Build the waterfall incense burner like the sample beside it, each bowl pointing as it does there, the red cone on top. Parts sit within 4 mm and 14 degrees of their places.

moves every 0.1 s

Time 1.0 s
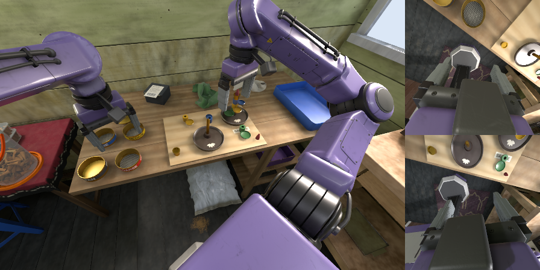C550 R524577347501600499577500564094e596560318 L441588318500600500578500563094e429521233

R504500497500500500460 L500501498
R506503499500501500500 L497500494
R509509503501502501500 L493501488
R515521511501505501500e500520505 L485501479
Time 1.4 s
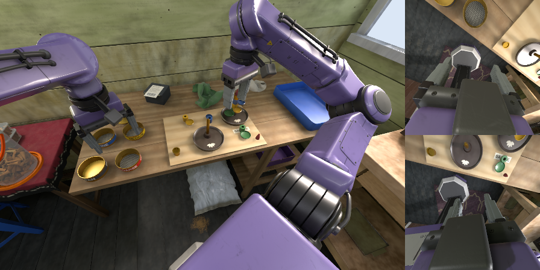C550 R525579348500600499578500563054e596562318 L439588316500600500578500563094e429520232

R521534518501507501500e502529504 L478501470
R526545526500509500500 L475500466
R528550529500510500500 L476500467
R529552530500511500500 L481500473
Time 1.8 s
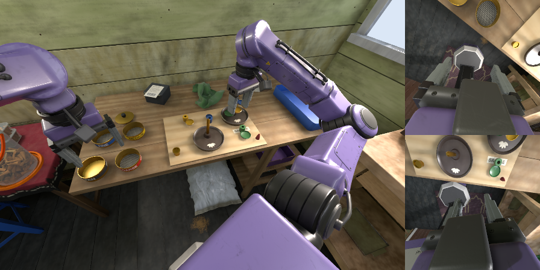C550 R533595359500600499584501554054e599575317 L431588306500600500578500563094e423516221

R528553531500511499500 L486500480
R528554532501511499500 L491500487
R527553533501510500500 L495501492
R527554532501510500500e500501500 L498501495
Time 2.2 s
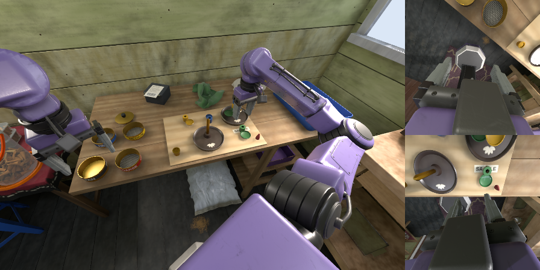C550 R542614371500600499591500542054e602585313 L427588301500600500578500563094e420515216

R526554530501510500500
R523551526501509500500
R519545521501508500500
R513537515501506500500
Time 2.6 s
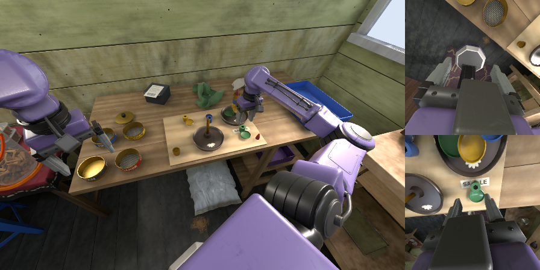C550 R550631380500600499595500531054e602587312 L427588301500600500578500563094e420515216

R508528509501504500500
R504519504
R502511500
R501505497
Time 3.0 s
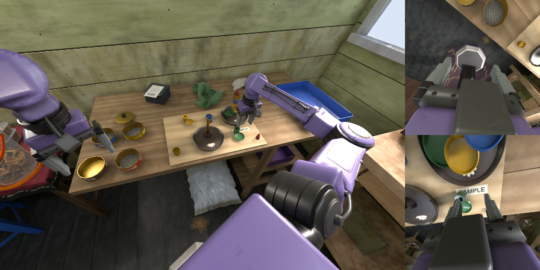C550 R551638383501600499596500529054e602587312 L427588301500600500578500563094e420515216

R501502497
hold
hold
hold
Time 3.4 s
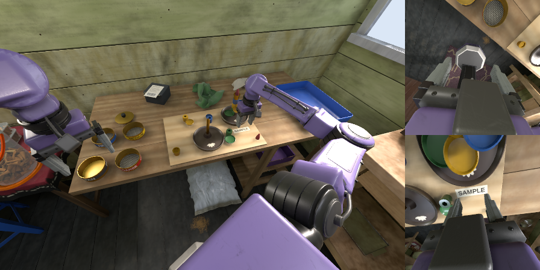C550 R551638383500600500596500529054e602587312 L427588301500600500578500563094e420515216

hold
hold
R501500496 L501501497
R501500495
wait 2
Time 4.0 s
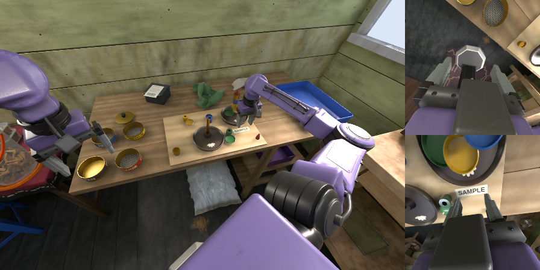C550 R551638383500600500596500529054e602588312 L427588301500600500578500563094e420515216

hold
R500500497
R499500496500495501500
R497499495500488501500
R494499494500477501500
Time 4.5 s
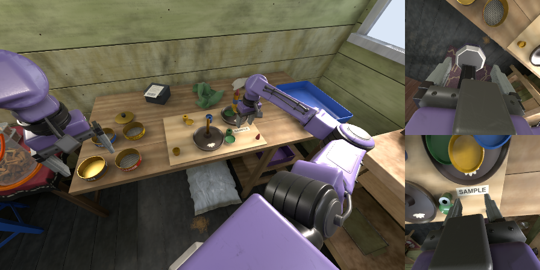C550 R551638382500600500593500537054e602588311 L427588301500600500578500563094e420515216

R491499493500467500500
R489499492500459500500
R488499492500456500500
R488499492500455501500
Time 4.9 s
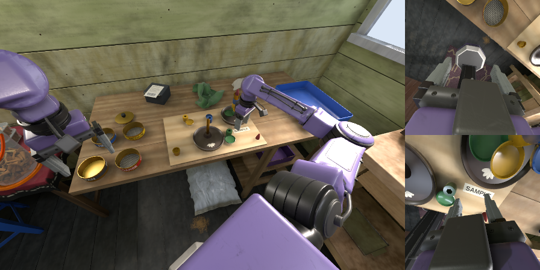C550 R547638381500600500565500576054e602587313 L427588301500600500578500563094e420515216

R488499492500455501500
R488499492499455501500
R488500491499455500500
R488500491500455500500
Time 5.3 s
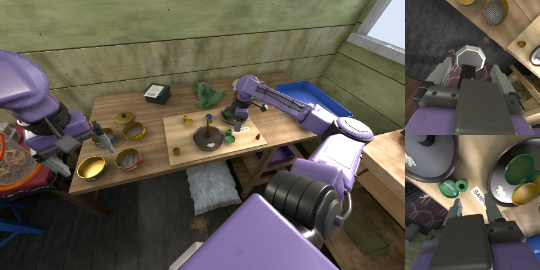C550 R542638379500600499515501599054e601584314 L427588301500600500578500563094e420515216

R489499491500455500500
R490499492500458500500
R492499493500462501500
R493500493500469501500
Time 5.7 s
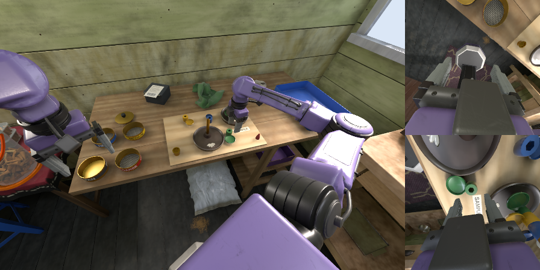C550 R538638378500600499465501594054e600582316 L427588301500600500578500563094e420515216

R494500493500475500500
R493500493500485500500
R492501493499492500500
R494501493
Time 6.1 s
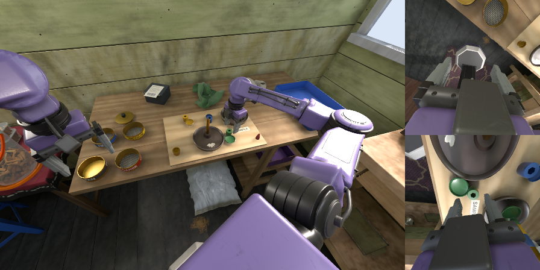C550 R534638376500600499448501585054e599579317 L427588301500600500578500563094e420515216

R497502495
R500507496
R502512497
R503516497
